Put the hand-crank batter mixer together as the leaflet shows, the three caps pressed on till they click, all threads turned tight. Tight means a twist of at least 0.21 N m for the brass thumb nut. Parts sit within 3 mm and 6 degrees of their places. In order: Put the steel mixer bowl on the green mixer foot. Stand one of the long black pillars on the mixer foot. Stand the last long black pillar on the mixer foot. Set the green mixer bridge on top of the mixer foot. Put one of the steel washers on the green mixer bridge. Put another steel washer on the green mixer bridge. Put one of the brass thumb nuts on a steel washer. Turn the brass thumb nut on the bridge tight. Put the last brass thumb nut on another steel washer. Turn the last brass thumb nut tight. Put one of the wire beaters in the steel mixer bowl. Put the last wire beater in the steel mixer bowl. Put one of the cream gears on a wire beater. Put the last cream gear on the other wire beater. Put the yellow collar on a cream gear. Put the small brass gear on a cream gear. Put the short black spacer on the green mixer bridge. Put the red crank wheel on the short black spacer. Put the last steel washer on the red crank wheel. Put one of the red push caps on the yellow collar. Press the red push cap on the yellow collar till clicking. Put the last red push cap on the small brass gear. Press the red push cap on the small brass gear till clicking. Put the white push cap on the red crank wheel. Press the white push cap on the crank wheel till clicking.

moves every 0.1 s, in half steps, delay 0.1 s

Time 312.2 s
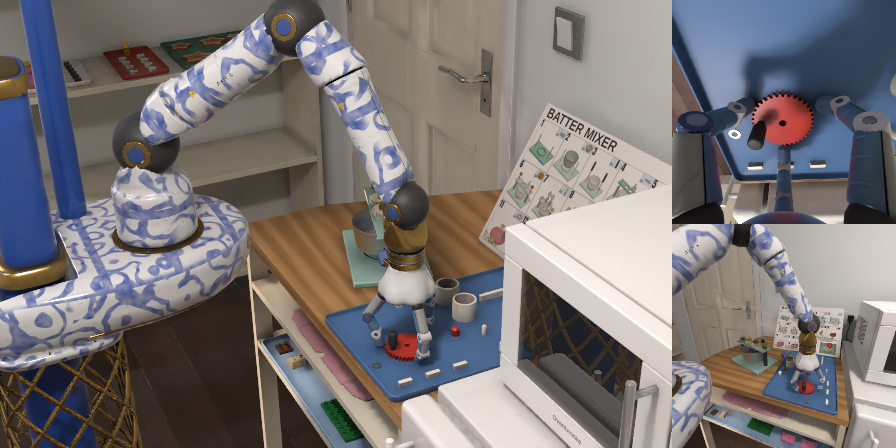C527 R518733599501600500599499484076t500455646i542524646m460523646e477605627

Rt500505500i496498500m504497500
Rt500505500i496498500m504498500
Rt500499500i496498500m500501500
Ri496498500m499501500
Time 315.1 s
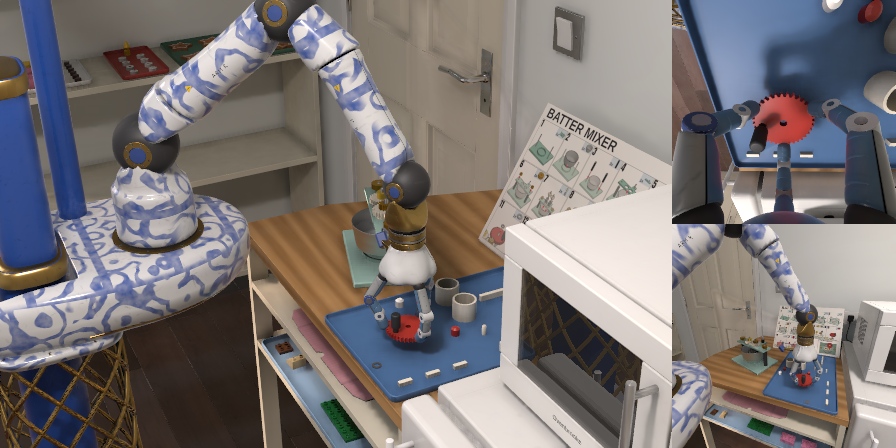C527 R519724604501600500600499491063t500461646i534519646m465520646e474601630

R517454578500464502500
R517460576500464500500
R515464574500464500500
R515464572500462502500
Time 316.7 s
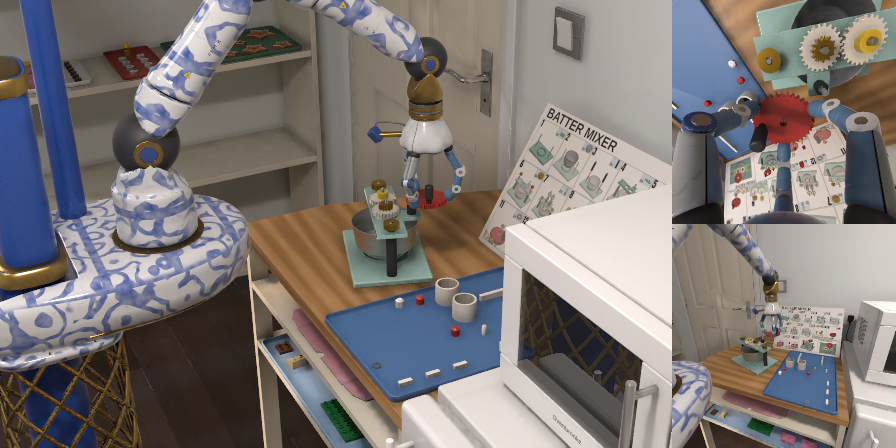C527 R531693662500600500556500583063t500461646i534519646m465520646e461589651

R514484564500478500500
R510504547500484500500
R506514525
R501516508
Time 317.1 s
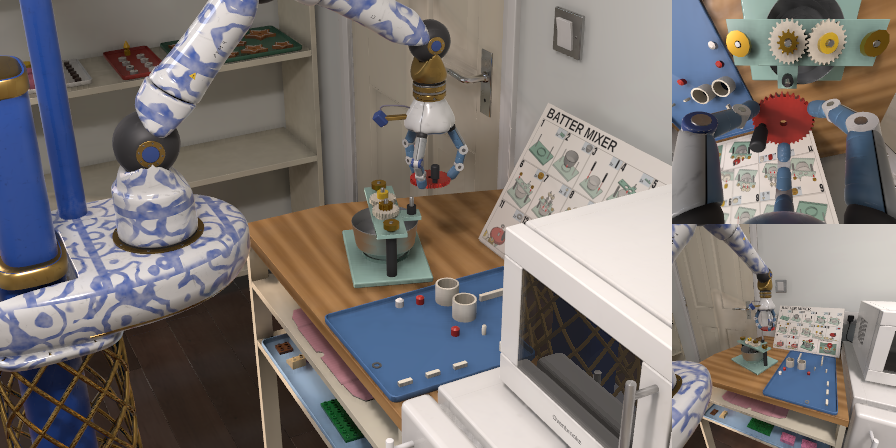C527 R533691674500600499542501591063t500461646i534519646m465520646e463591655

R500510500502500500500
hold
hold
hold
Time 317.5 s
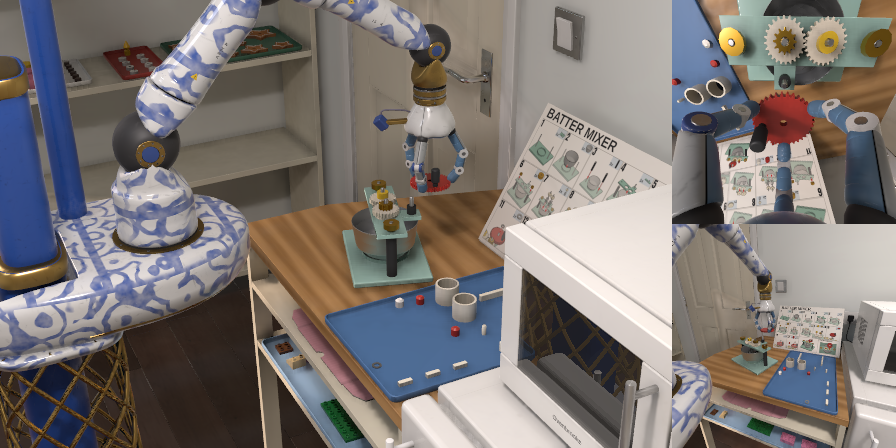C527 R533693675500600500542500591063t500461646i534519646m465520646e464592655

hold
R492502499
R484506498500498500500
R478510500
R476510500500496500500
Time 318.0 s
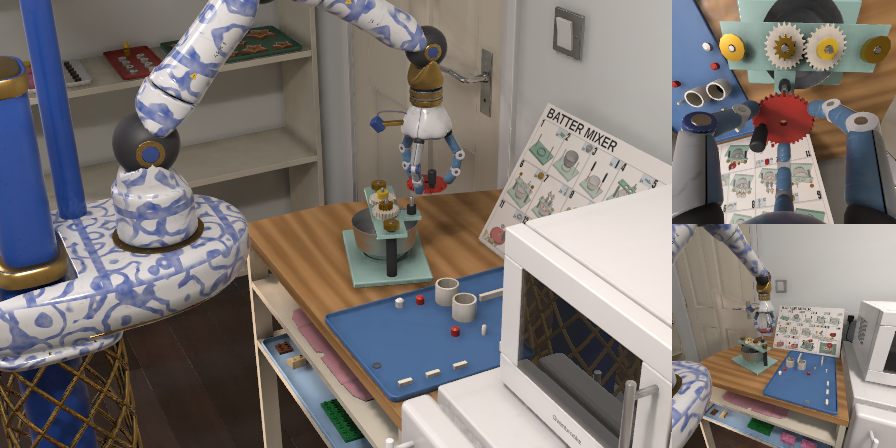C527 R531693675500600500542500591063t500461646i534519646m465520646e463592655

R474510498e485490507
R476510498500498500500t500507499m510493498e485490507
R480510498
R484508498
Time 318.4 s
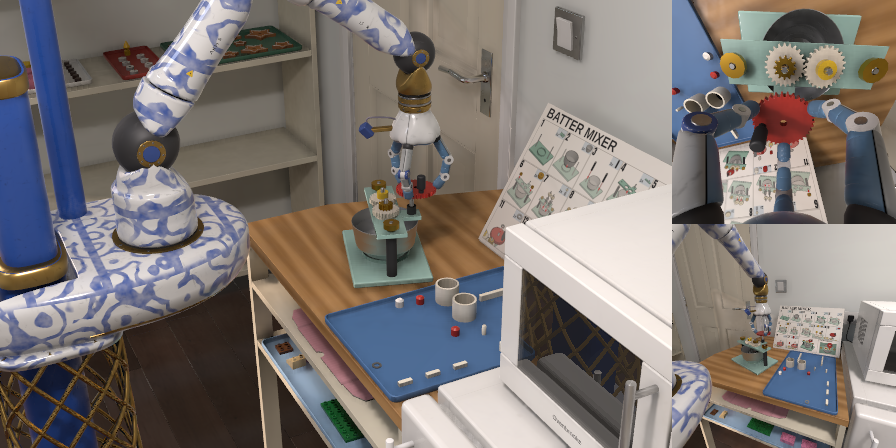C527 R526696674500600500540500592063t500460646i533519646m465520646e460590656

R490506499
R494504499
R500504500
R500504500t500510498i489494497m511495497
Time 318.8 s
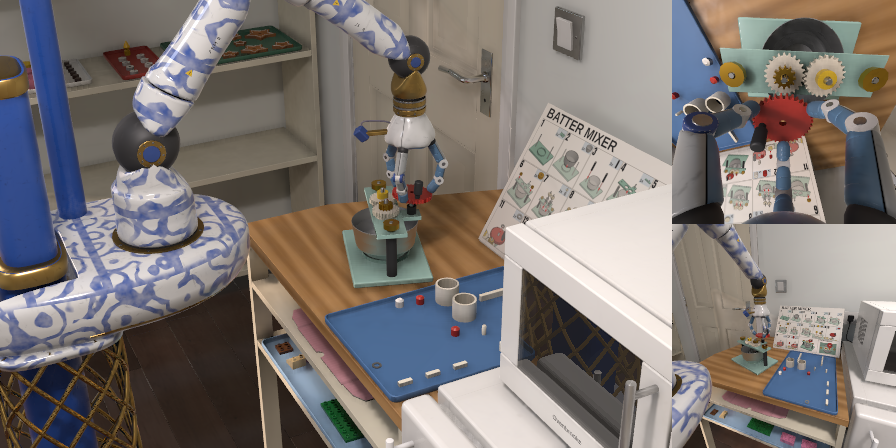C527 R524697674500600500540500592053t500464645i529517645m470516645e459589656

R500506500t500507499i494496499m506498499
R500506500500498500500t500507499i494496499m506497499
R500506500t500499502i502501503m499501503
R500504500t500500502i501501503m499500503
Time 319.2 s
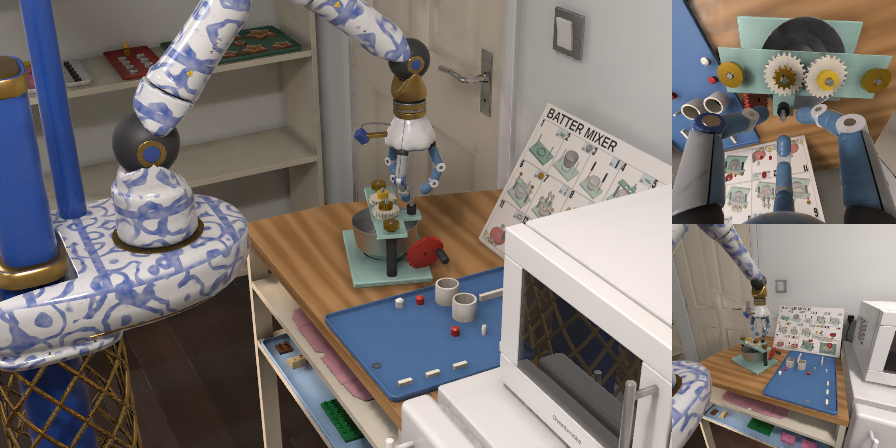C527 R524699674500600500539500592034t500473644i520512643m478512644e460589656

Rt500500502i500500502m500500502
Rt500503501i497499501m503498501
Rt500504500i497498500m504498500
Rt500505500i496498500m504498500
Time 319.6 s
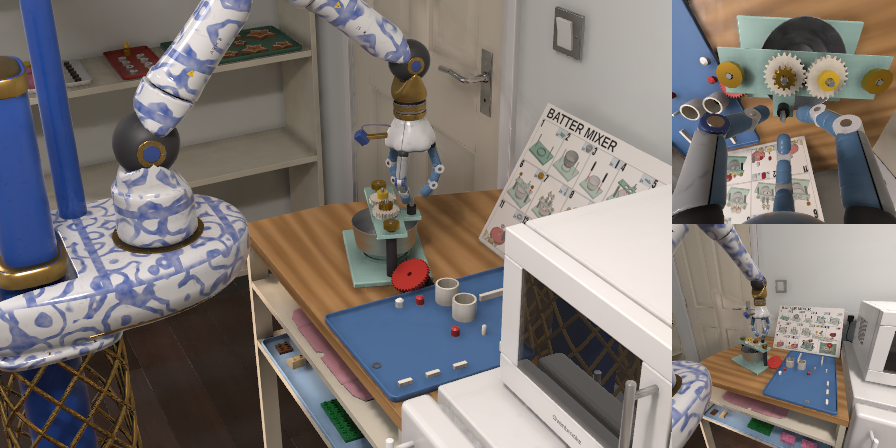C527 R524699674500600500539500592035t500473647i521512646m478512647e460590656

Rt500505500i496498500m505497500
Rt500504500i496498500m504498500
Rt500504500i496498500m505498500
Rt500505500i496498500m505497500
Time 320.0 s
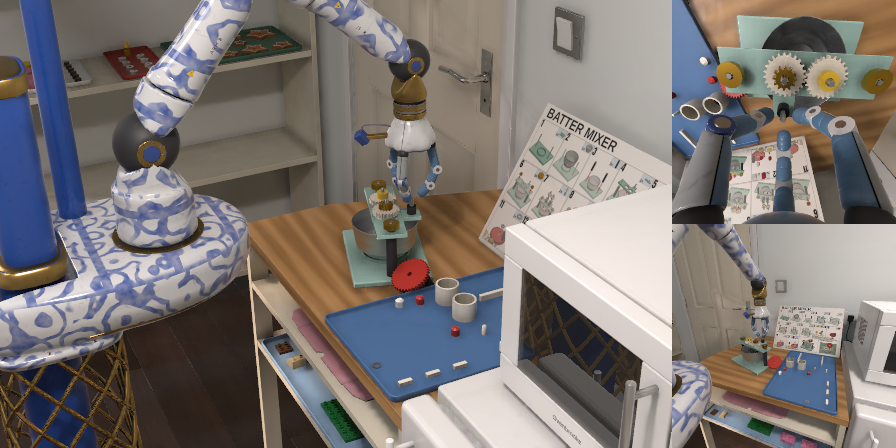C527 R524699674500600500539500592024t500479646i517510646m483510647e460590656

Ri496498500m505497500
Rt500505500i496497500m505497500
Rt500505500i496497500m505497500
Rt500505500i496497500m505497500
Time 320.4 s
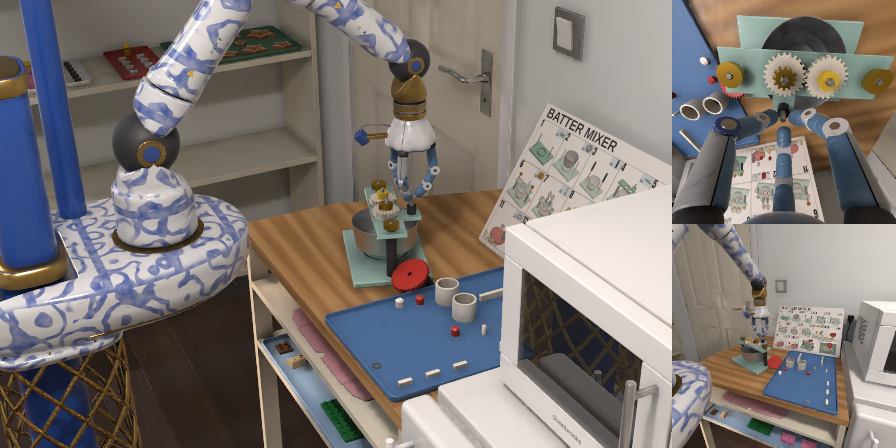C527 R524699674500600500539500592012t500484646i512507647m489507647e460590656

Rt500505500i496498500m505497500
Rt500505500i496498500m505497499
Rt500505500i496498500m504497499
R500494500t500505500i495497500
